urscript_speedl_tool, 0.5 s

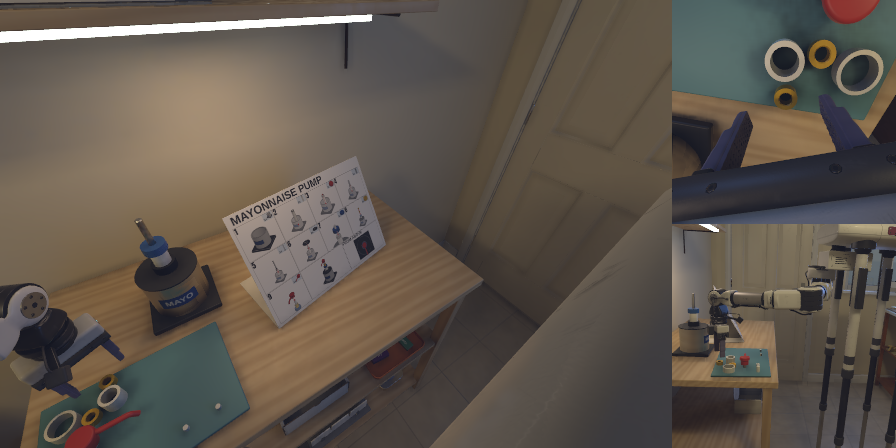R -472 573 224, 1 100 0, -53 0 -85, 70. Base. Camera 638, 0 65 76, 100 0 0

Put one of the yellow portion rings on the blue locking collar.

speedl(in_tool([0.000, 0.003, 0.032, 0.00, 0.00, 0.00]), a=5)
rq_move(148)
set_base([0.000, 0.000, 0.000])
